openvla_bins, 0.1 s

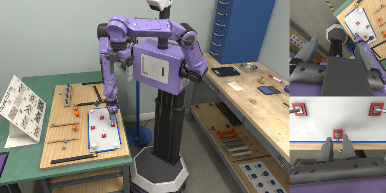R -206 144 1470, -2 84 54, -39 -50 77, 26. L -107 -95 1011, -2 84 54, -81 -33 49, 94. Base. Camera 1001, 2 -84 -54

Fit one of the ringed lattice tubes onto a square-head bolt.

128 124 126 128 128 128 71 128 128 128 128 128 128 255 128 128 128
